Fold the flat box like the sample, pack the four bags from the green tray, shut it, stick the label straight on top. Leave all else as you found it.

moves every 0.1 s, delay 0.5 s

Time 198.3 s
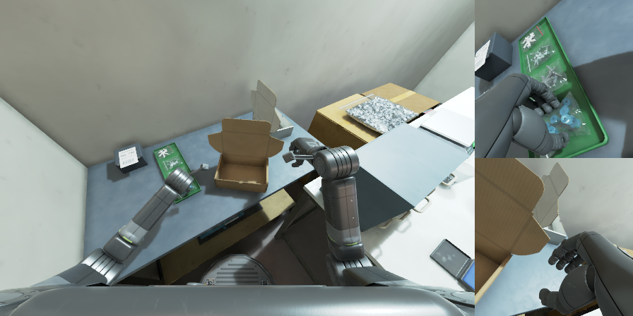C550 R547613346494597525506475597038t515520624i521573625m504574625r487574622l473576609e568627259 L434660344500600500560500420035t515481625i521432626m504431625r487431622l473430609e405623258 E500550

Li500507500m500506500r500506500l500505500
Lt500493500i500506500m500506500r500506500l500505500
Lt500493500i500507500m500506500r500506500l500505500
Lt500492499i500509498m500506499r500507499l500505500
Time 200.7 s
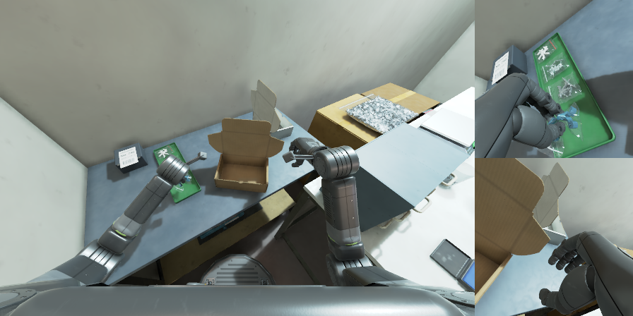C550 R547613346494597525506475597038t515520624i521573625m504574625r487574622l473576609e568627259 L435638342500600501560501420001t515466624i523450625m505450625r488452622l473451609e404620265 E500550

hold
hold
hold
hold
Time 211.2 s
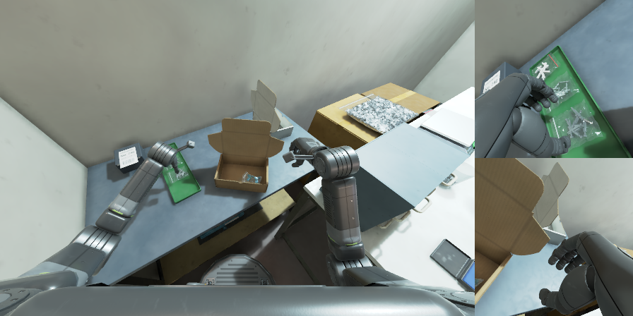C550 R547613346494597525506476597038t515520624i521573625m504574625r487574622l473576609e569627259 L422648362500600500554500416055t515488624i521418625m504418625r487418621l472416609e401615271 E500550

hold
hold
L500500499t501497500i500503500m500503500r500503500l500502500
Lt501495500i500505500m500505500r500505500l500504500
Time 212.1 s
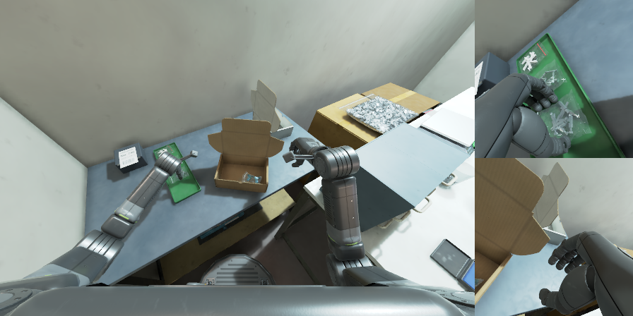C550 R547613346494597525506475597038t515520624i521573625m504574625r487574622l473576609e568627259 L422660362500600500554500416052t515487624i521419625m504420625r487419621l472417609e402617269 E500550

Lt500496500i500504500m500505500r500505500l500504500
Lt500495500i500505500m500505500r500505500l500505500
Lt500495500i500505500m500505500r500505500l500505500
Lt500495500i500505500m500506500r500505500l501505500
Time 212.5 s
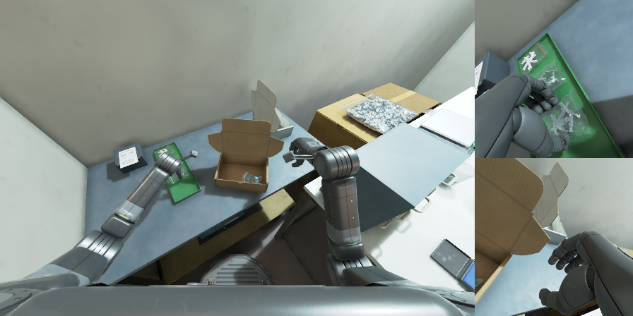C550 R547613346494597525506476597038t515520624i521573625m504574625r487574622l473576609e569627259 L422660362500600500554500416043t515483624i521425625m504425625r487425621l472423609e402617269 E500550

Lt500494500i500505500m500506500r500505500l501506500
Lt500494500i500505500m500506500r500505500l500505500
Lt500493500i500506500m500506500r500505500l500505500
Lt500492499i500506499m500506499r500505500l500505500
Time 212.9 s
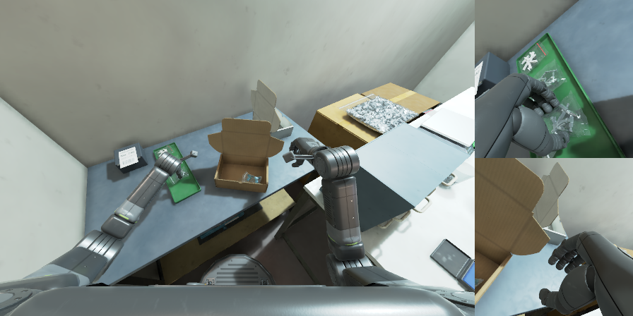C550 R547613346494597525506476597038t515520624i521573625m504574625r487574622l473576609e569627259 L422660362500600500554500416036t515481625i521429625m504430626r487431622l472428609e402617269 E500550

Lt500492499i500507499m500507499r500506500l500506500
Lt499492499i500506499m500507499r500506500l500506500
Lt499493499i500505500m500506499r500506500l500506500
Lt499493499i500505500m500506499r500506499l500506500
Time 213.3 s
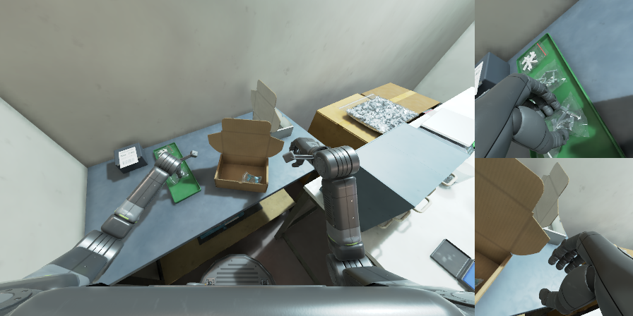C550 R547613346494597525506476597038t515520624i521573625m504574625r487574622l473576609e569627259 L422660362500600500554500416028t515477625i521434626m504436626r487437622l472435609e402617269 E500550

Lt500492500i500505500m500506500r500507499l500506500
Li500506500m500506500r500506499l500506500
Lt500497499i500507499m500506499r500506500
Li500508499m500507499
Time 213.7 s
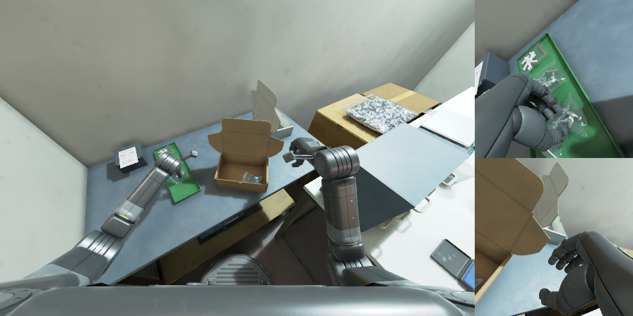C550 R547613346494597525506476597038t515520624i521573625m504574625r487574622l473576609e569627259 L422660362500600500554500416017t515473625i521440625m504442626r487443622l472442610e402617269 E500550

Li500508499
Li500507498
Lt500489498i499504498m501502498
Lt501483496i499505498m501504498
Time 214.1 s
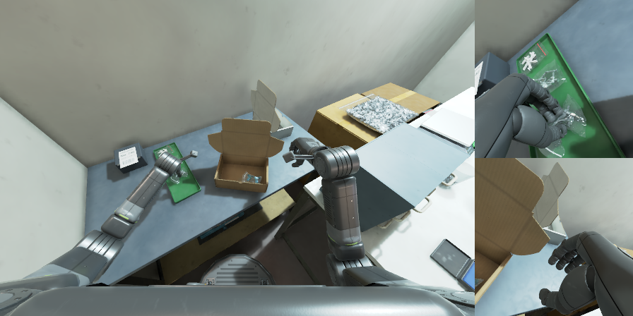C550 R547613346494597525506475597038t515520624i521573625m504574625r487574622l473576609e568627259 L422660362500600500554500416010t515470626i521444626m504447626r487450622l472449610e402617269 E500550

Lt501478494i499506497m501505497
L501498499
L501491500
L500482500
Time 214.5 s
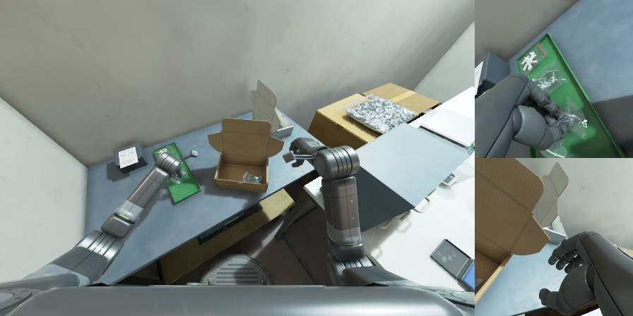C550 R547613346494597525506476597038t515520624i521573625m504574625r487574622l473576609e569627259 L422660362500600500554500416006t515472625i521450625m503451626r487453622l472451610e402617269 E500550

L501469498t501480494
L503460495
L504454494m500506497
L504455494e494490511
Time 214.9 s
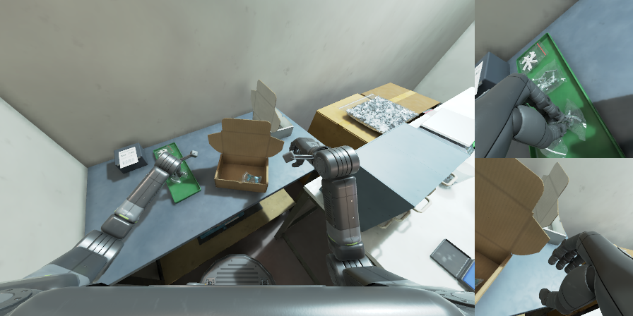C550 R547613346494597525506476597038t515520624i521573625m504574625r487574622l473576609e568627259 L422659362500600500554500416002t515469625i521453625m504451626r487453622l472451610e402617269 E500550

L503470496i499507497
L501488498
hold
hold
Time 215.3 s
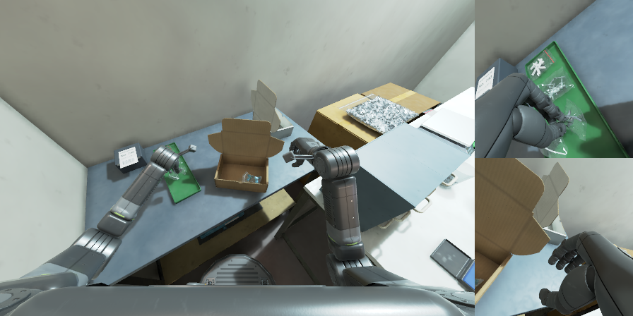C550 R547613346494597525506476597038t515520624i521573625m504574625r487574622l473576609e569627259 L422646361500600500554500416002t515468625i521452625m504451626r487453622l472451610e401615271 E500550

hold
hold
hold
hold
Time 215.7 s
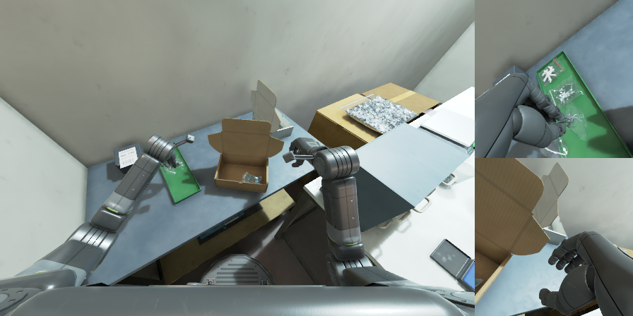C550 R547613346494597525506476597038t515520624i521573625m504574625r487574622l473576609e568627259 L423637359500600500554500416001t515468625i520452625m503452625r487453622l472451610e399613273 E500550

L501499499
hold
Lm501505498
hold
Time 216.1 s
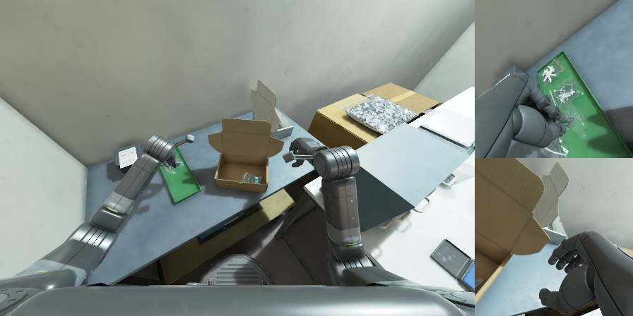C550 R547613346494597525506476597038t515520624i521573625m504574625r487574622l473576609e569627259 L423637360500600500554500416001t515468625i520452625m503452625r487453622l472451610e399613273 E500550

hold
hold
hold
hold
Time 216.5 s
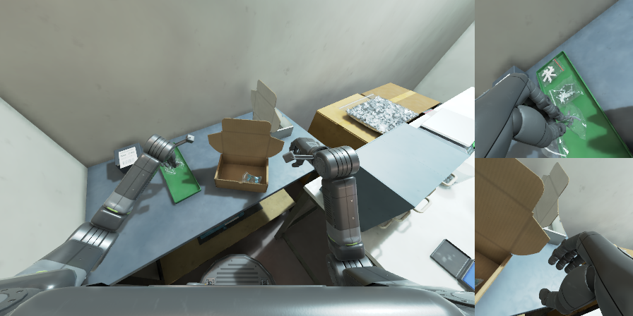C550 R547613346494597525506476597038t515520624i521573625m504574625r487574622l473576609e569627259 L423637359500600500554500416001t515468625i520452625m503452625r487453622l472451610e399613273 E500550

hold
hold
hold
hold
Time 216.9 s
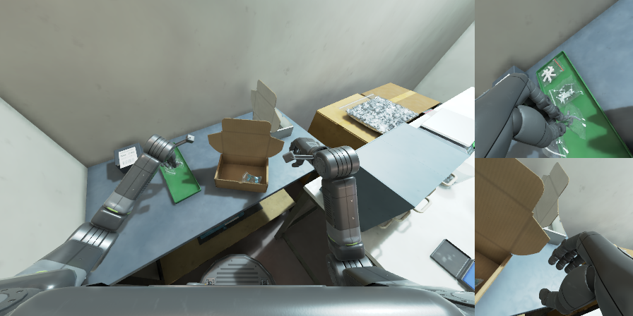C550 R547613346494597525506476597038t515520624i521573625m504574625r487574622l473576609e569627259 L423637359500600500554500416000t515468625i520452625m503453626r487453622l472451610e399613273 E500550

hold
hold
hold
hold
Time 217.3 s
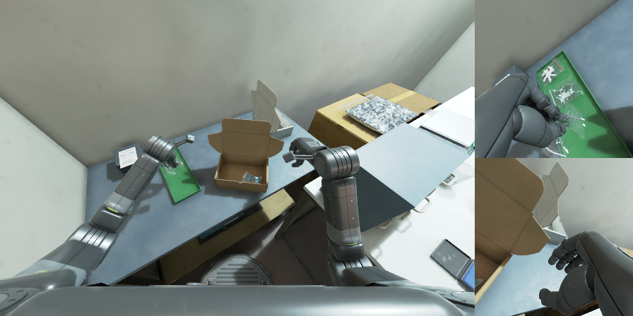C550 R547613346494597525506476597038t515520624i521573625m504574625r487574622l473576609e569627259 L423637359500600500554500416000t515468625i520452625m503453626r487453622l472451610e399613273 E500550

hold
hold
hold
hold
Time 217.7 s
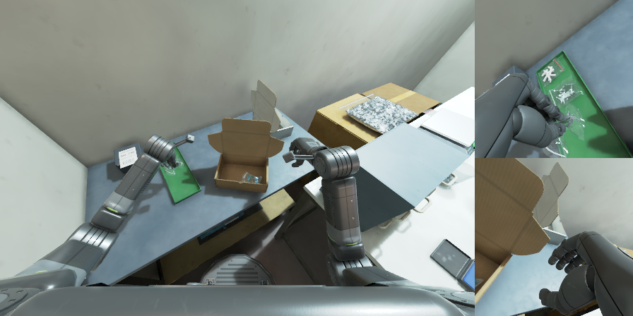C550 R547613346494597525506476597038t515520624i521573625m504574625r487574622l473576609e569627259 L423637359500600500554500416000t514468625i520452625m503453626r487453622l472451610e399613273 E500550

hold
hold
hold
hold
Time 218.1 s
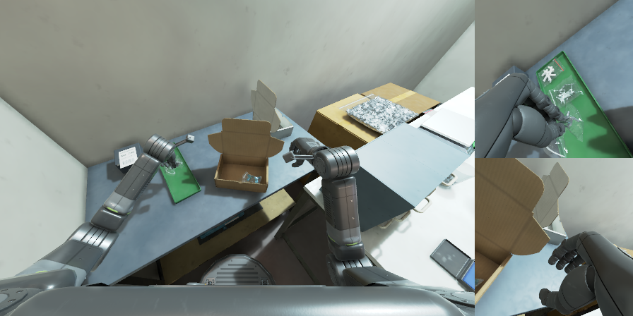C550 R547613346494597525506476597038t515520624i521573625m504574625r487574622l473576609e569627259 L423637359500600500554500416000t514467625i520452625m503453626r487453622l472451610e399613273 E500550

L519497499501507500500
L537495499501515499500
L547495499501519499500
L547495499501519499500
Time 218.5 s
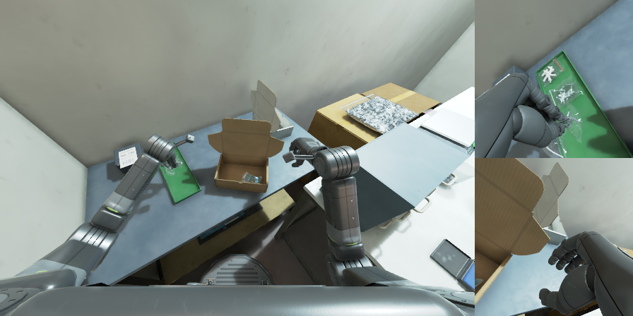C550 R547613346494597525506476597038t515520624i521573625m504574625r487574622l473576609e569627259 L423637359500600500554500416000t513467625i520452625m503452626r487453622l472451610e399613273 E500550

L546495499502518499500
L546495499502518499500
L545495499502518499500
L546495498501519499500e511498511
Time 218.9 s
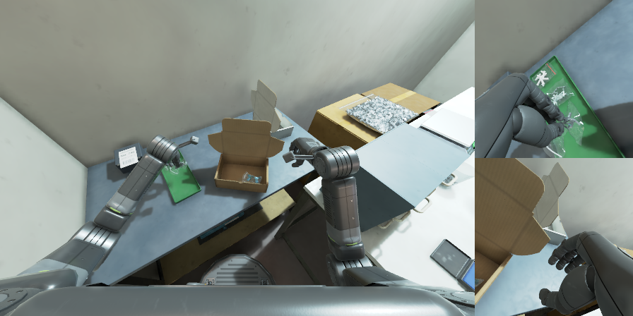C550 R547613346494597525506476597038t515520624i521573625m504574625r487574622l473576609e569627259 L433636359501600501542500409000t512467625i520452625m503452626r487453622l472451610e403614275 E500550

L545495499501519498500
L545495499502519498500
L545496499502518499500
L545495499501518499500
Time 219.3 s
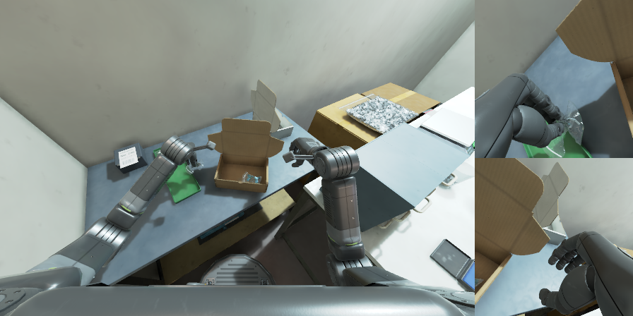C550 R547613346494597525506476597038t515520624i521573625m504574625r487574622l473576609e568627259 L452634359502600503517502402000t512467625i520452625m503452626r487453622l472451610e408615278 E500550

L543497499501518499500
L539501499502516498500
L528516499501511499500
L515531498501506499500
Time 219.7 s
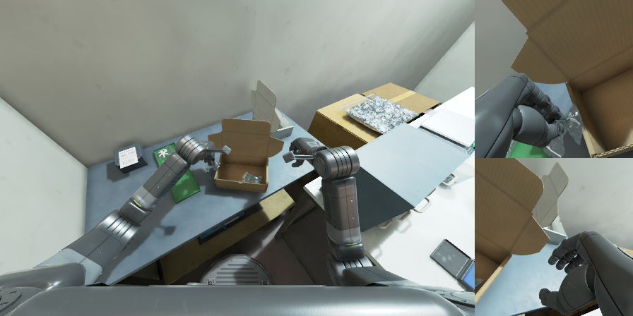C550 R547613346494597525506476597038t515520624i521573625m504574625r487574622l473576609e568627259 L471633359505600504490504401000t512466624i520452625m503452626r487453622l472451610e414614283 E500550

L505543498
L500545499
L499538499500500500500
L499529499i500506498
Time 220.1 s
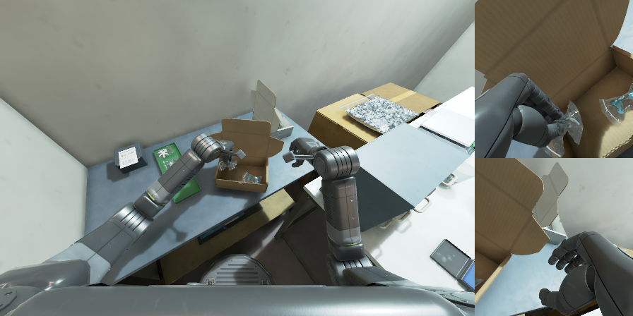C550 R547613346494597525506476597038t515520624i521573625m504574625r487574622l473576609e568627259 L489633359507600504467507406000t512466624i520452625m503452626r487453622l472451610e420614286 E500550

L500516499t504490497i501498500m501498498r500493501l499494501
Lt504504499i501484502m501487500r499482501l498482501
Lt504514500i500476501m501478499r499473501l500476500
Lt503516501i499477499r500482500l501483499
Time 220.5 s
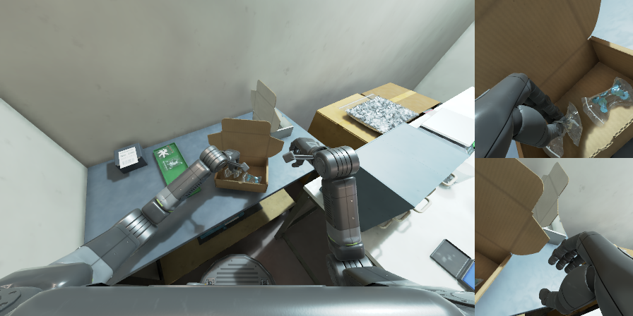C550 R547613346494597525506476597038t515520624i521573625m504574625r487574622l473576609e568627259 L491651359508600504464507407000t511466624i520453624m503451626r487453622l472451610e422618281 E500550

Lt500512501i500486499m500488499r502492498
Lt500504500m500494499r501497498l501495499
Lm500497500
hold
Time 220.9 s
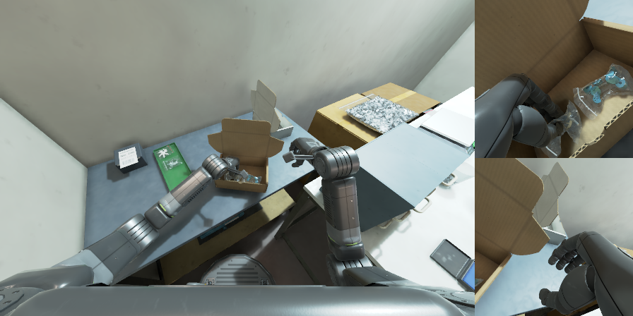C550 R547613346494597525506476597038t515520624i521573625m504574625r487574622l473576609e568627259 L491657359507600504463507407008t514467624i521445627m504443626r486441623l470439611e422619280 E500550

hold
hold
hold
hold
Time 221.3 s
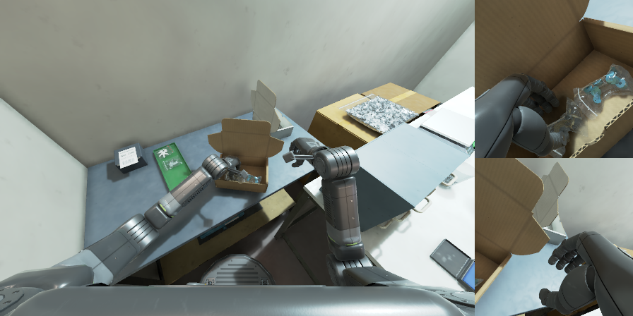C550 R547613346494597525506476597038t515520624i521573625m504574625r487574622l473576609e568627259 L491657359507600504463507407039t515480624i521426625m504427625r487427621l472425609e422619280 E500550

hold
hold
hold
hold
hold
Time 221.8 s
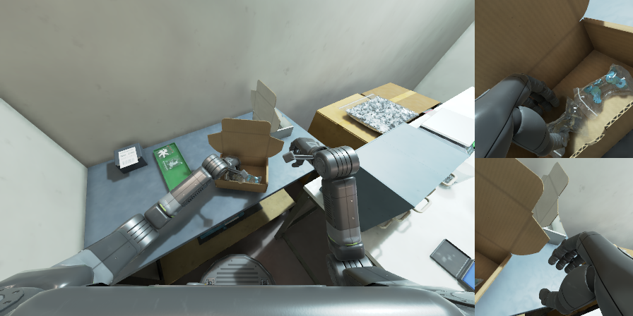C550 R547613346494597525506476597038t515520624i521573625m504574625r487574622l473576609e568627259 L491657359507600504463507407039t515480624i521426625m504426625r487426621l472423609e422619280 E500550

hold
hold
hold
hold
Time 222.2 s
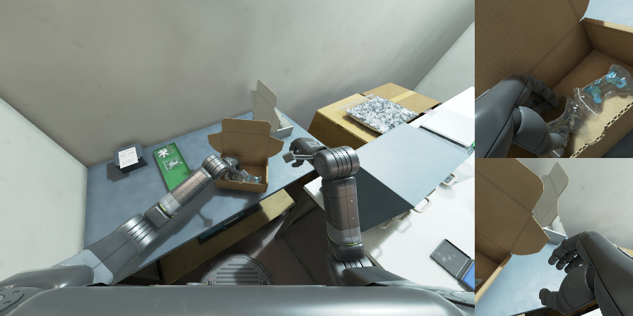C550 R547613346494597525506476597038t515520624i521573625m504574625r487574622l473576609e568627259 L491657359507600504464507407039t515480624i521426625m504426625r487426621l472423609e422619280 E500550

L500476499t500502500i500498500m500499500r500498500l500498500e495494508
L499455500t500503500i500497500m500498500r500497500
L493449501500498500500t500503500i500497500m500497500r500497500l500497500
L485459503499495500500
L470478507499489500500t500502500i500499500m500498500r500498500l500498500
L456494511499484501500t500502500i500498500l500498500
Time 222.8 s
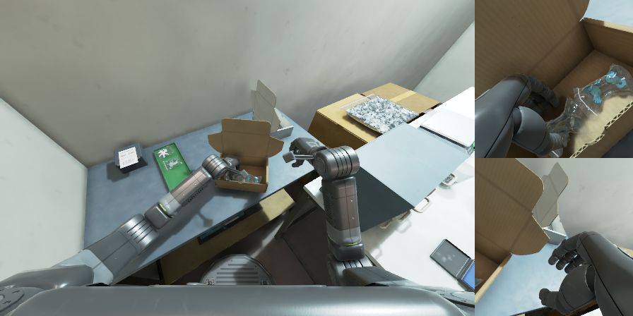C550 R547613346494597525506476597038t515520624i521573625m504574625r487574622l473576609e568627259 L491654359507600504464507407040t515480624i521426625m504425625r487425621l472423609e421618281 E500550

L448504513498482501500m500499500
L446505514499481501500t500502500m500499500r500498500
L446506514499481501500m500499500
L446506513499481501500i500499500m500498500l500499500
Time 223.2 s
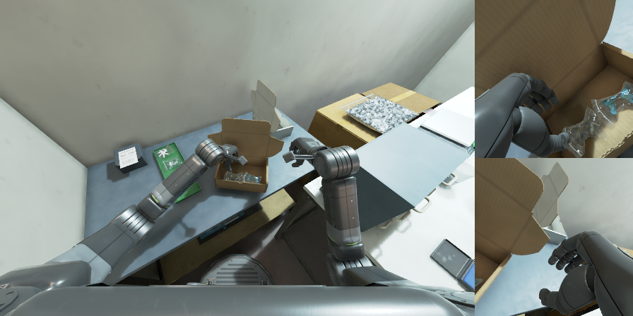C550 R547613346494597525506476597038t515520624i521573625m504574625r487574622l473576609e568627259 L485637361507600504471506404046t515483624i521423626m504422625r487422621l472420609e418614285 E500550

L447506514498481501500t500501500m500499500e486495498
L446506514498480501500t500501500i500498500m500499500r500499500l500498500
L446505514499480502500t500501500m500499500
L447505513499481502500t500502500r500498500
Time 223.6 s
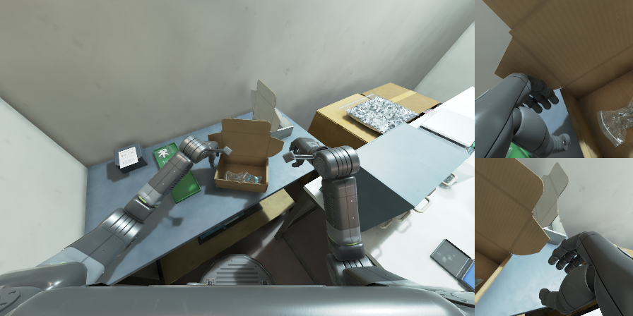C550 R547613346494597525506476597038t515520624i521573625m504574625r487574622l473576609e568627259 L463639367505600504498504400049t515485624i521421625m504421625r487420621l472419609e412614281 E500550

L447505514499481501500m500499500
L447505514499480501500i500499500m500499500l500499500
L447506514499480501500m500499500
L451505513499482501500
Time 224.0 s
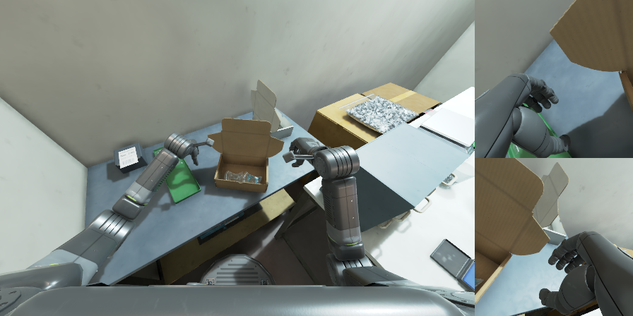C550 R547613346494597525506476597038t515520624i521573625m504574625r487574622l473576609e568627259 L440642373503600502526502403052t515486624i521420625m504420625r487419621l472417609e407612281 E500550

L468502508499489501500
hold
L500499499
hold
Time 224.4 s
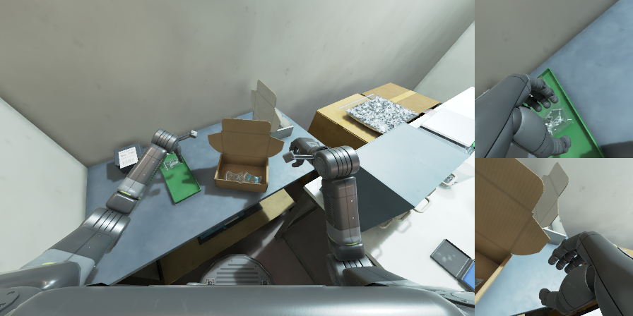C550 R547613346494597525506476597038t515520624i521573625m504574625r487574622l473576609e569627259 L418645379501600501552500414054t515488624i521419625m504419625r487418621l472416609e405610283 E500550

hold
hold
L501512499e500501498
L501524499e502503497
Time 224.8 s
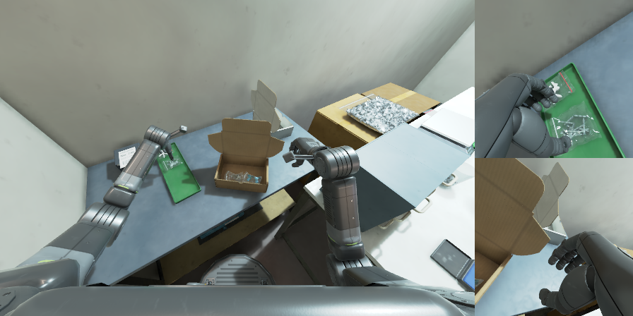C550 R547613346494597525506476597038t515520624i521573625m504574625r487574622l473576609e569627259 L410646381501600500560499420055t515488624i521419625m504418625r487418621l472416609e405608285 E500550

L500527498
L501521499
L501516499
L501512499
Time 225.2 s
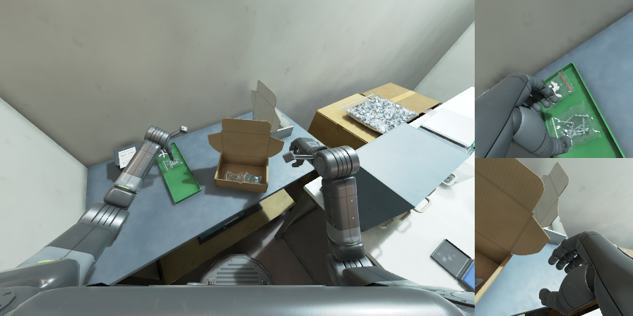C550 R547613346494597525506476597038t515520624i521573625m504574625r487574622l473576609e569627259 L410648381500600500560500420055t515488624i521419625m504418625r487418621l472416609e405608285 E500550

L500506499
hold
L500500499
Lt500497500i500503500m500503500r500503500l501503500
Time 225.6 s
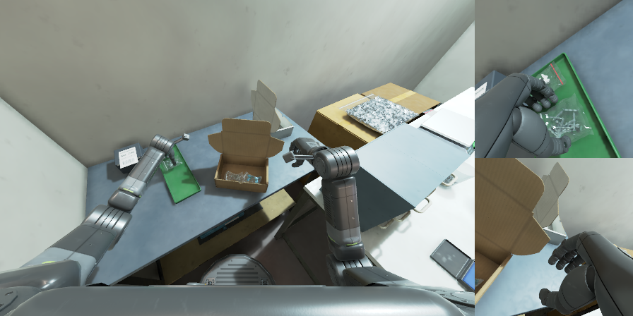C550 R547613346494597525506476597038t515520624i521573625m504574625r487574622l473576609e569627259 L410658381501600500560500420055t515488624i521419625m504418625r487418621l472416609e407610283 E500550

Lt500495500i500505500m500505500r500505500l501505500
Lt500495500i500505500m500505500
Lt500495500i500505500m500505500r500505500l500505500
Lt500496500i500505500m500505500r500505500l500505500
Lt500496500i500506500m500505500l500505500
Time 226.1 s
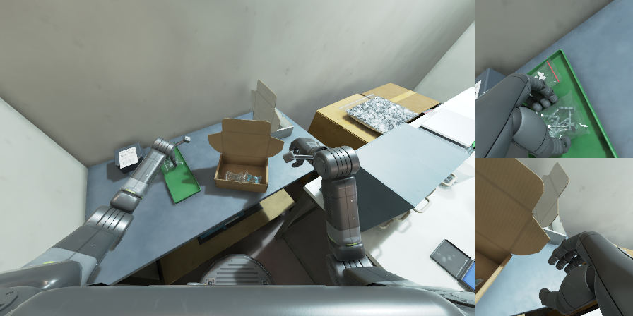C550 R547613346494597525506476597038t515520624i521573625m504574625r487574622l473576609e569627259 L410660381500600500560500420054t515488624i521419625m504419625r487418621l472416609e407610283 E500550

Lt500496500i500506500m500505500r500504500l500505500
Lt500495500i500506500m500505500r500504500l500505500
Lt500495500i500506500m500506500r500504500l500505500
Lt500495500i500507500m500506500r500504500l500505500
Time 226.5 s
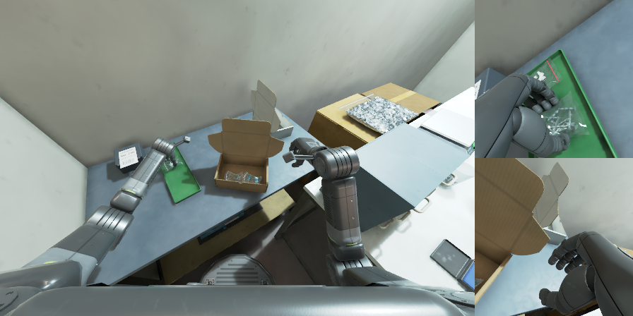C550 R547613346494597525506476597038t515520624i521573625m504574625r487574622l473576609e569627259 L410660381500600500560500420044t515483624i521425626m504425625r487425621l473423609e407610283 E500550

Lt500494500i500507500m500506500r500504500l500505500
Lt500493499i500507499m500506499r500504500l500505500
Lt500493499i500508499m500506499r500504500l500505500
Lt500493499i500507499m500506499r500504500l500505500
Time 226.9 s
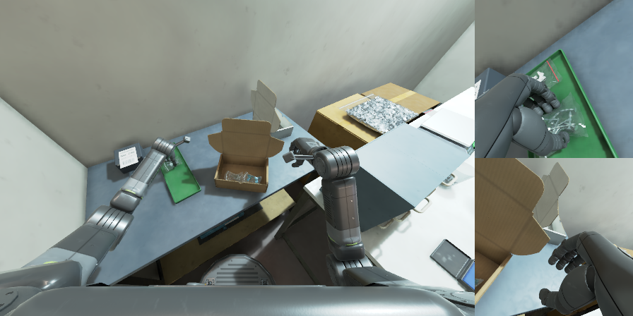C550 R547613346494597525506476597038t515520624i521573625m504574625r487574622l473576609e569627259 L410660381500600500560500420036t515481625i521431626m504430626r487429621l473429609e407610283 E500550

Lt500494500i500506500m500505500r500505500l500505500
Lt500494500i500506500m500505500r500505500l500505500
Lt500494500i500506500m500505500r500505500l500505500
Lt500493499i500508499m500506499r500505500l500505500
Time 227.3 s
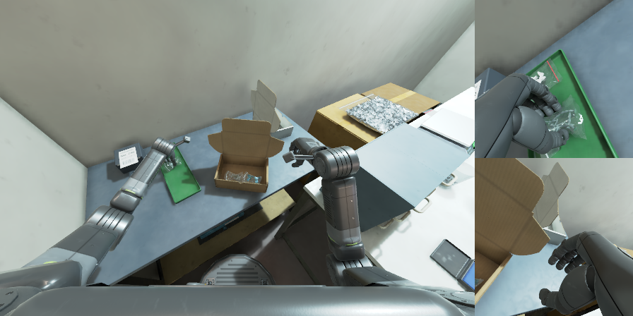C550 R547613346494597525506476597038t515520624i521573625m504574625r487574622l473576609e569627259 L410660381500600500560500420025t515477625i521438626m504437625r487434621l472436609e407610283 E500550

Lt500492500i499508499m500506500r500505500l500505500
Lt500492499i499508498m500506499r501505500l500505500
Lt500492499m500506500r501505500l500506500
Lt500497499m500506499r500506500
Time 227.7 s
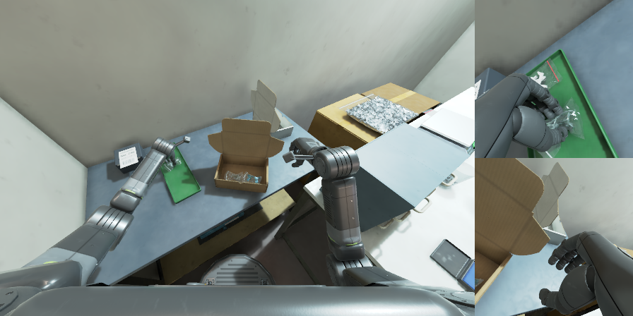C550 R547613346494597525506476597038t515520624i521573625m504574625r487574622l473576609e569627259 L410660381500600500560500420016t515473625i522443626m504442626r487439622l472442609e407610283 E500550

Lm500506500r500506500
Lt500490498i500504499m500501499r500507500
Lt501484496i499507498m500501498
Lt501480494i499509496m501502497
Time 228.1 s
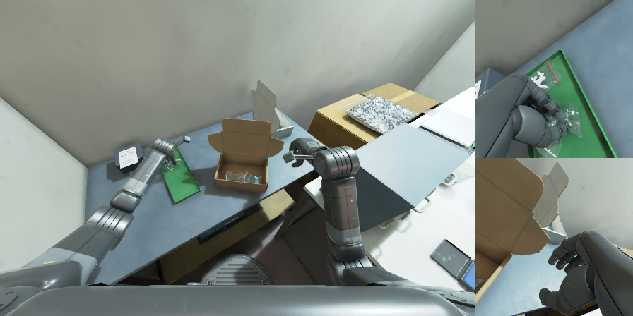C550 R547613346494597525506476597038t515520624i521573625m504574625r487574622l473576609e569627259 L410660381500600500560500420006t515469625i521449626m504448626r488445622l472449610e407610283 E500550

L500497499i499510496
L500490499
L501481499m500503499
L502469497
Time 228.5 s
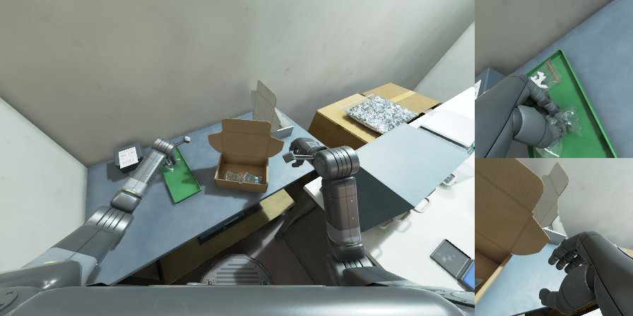C550 R547613346494597525506476597038t515520624i521573625m504574625r487574622l473576609e569627259 L410660381500600500560500420002t515467625i521449626m504450625r487452622l472451609e407610283 E500550

L503460495
L504454494t502482494
L505455494
L503470496
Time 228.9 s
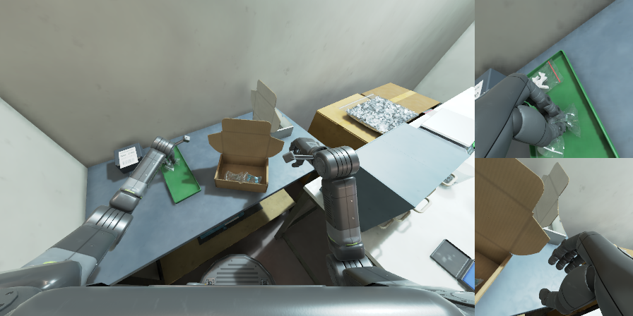C550 R547613346494597525506476597038t515520624i521573625m504574625r487574622l473576609e569627259 L410657381500600500560500420001t515467625i521451625m505451625r487453622l472451609e406610283 E500550

L502488498
hold
hold
hold
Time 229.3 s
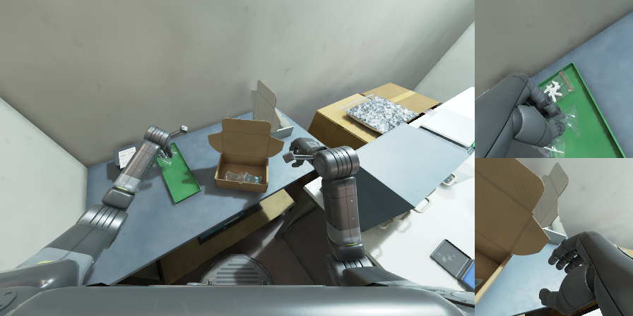C550 R547613346494597525506476597038t515520624i521573625m504574625r487574622l473576609e569627259 L411639379500600500560500420001t515466625i522451625m504451625r487453622l472451609e403608284 E500550

hold
hold
L522497493502507498500e498504495
L544496488503515496500m500504498e500508490
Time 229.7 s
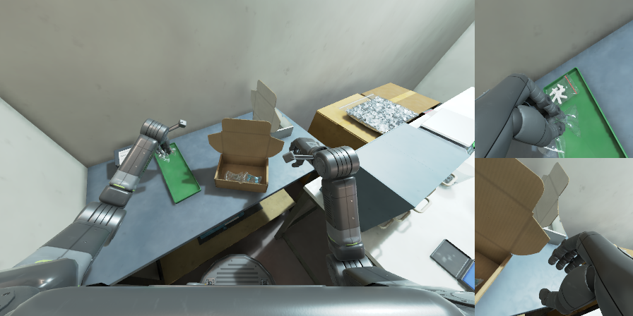C550 R547613346494597525506476597038t515520624i521573625m504574625r487574622l473576609e569627259 L412637378500600500560500420001t515466625i522451625m504451625r487453622l472451609e403607285 E500550

L555496486504518494500e504511489
L556495486504519494500e506510491
L556496486504519494500e507510493
L556495487504519494500e508509494
